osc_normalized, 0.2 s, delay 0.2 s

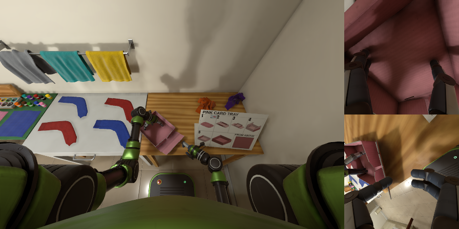R 326 -89 78, 39 41 -82, -57 -60 -57, 35, tips 0 -26 129, 12 26 130, -12 26 130. L 527 150 18, 1 0 -100, 17 -98 0, 126, tips 0 73 146, 12 -76 146, -12 -75 147. Base. Head 0 57. Camera 101 0 869, 54 0 -84, 0 -100 0

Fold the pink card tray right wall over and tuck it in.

[0.017, 0.048, -0.086, 0.086, -0.083, -0.001, 0.61, 0.000, 0.007, 0.012, 0.000, -0.008, 0.005, 0.000, -0.008, 0.005, 0.000, 0.000, 0.000, 0.000, 0.000, 0.000, -0.82, 0.000, 0.010, -0.004, 0.000, 0.006, -0.002, 0.000, 0.004, -0.007, 0.000, 0.000, 0.000, 0.000, 0.000]
